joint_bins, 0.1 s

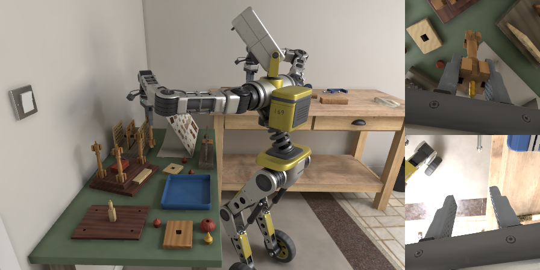R joints 137 64 -115 112 -65 100 -12, 367 -291 310, 0 -1 -100, 85 -53 0, 46. L joints 103 74 -93 95 -86 99 -84, 422 414 220, 0 0 -100, 96 -27 0, 29. Torso joints 368. Base. Camera -580 1025 633, 66 -64 -39, -69 -72 0

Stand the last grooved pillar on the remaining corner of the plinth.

128 128 128 128 128 128 128 108 128 128 128 122 127 129 130 1 128 128 128 128
